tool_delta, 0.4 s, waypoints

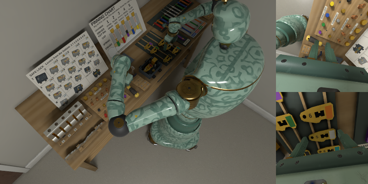R 274 1059 928, 0 100 0, 64 0 77, 88. L -54 903 493, -1 100 0, -87 0 50, 20. Base. Camera 1950, 4 89 45, 100 -4 0

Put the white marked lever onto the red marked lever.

R500500504499501500500 L501500501 B500500500
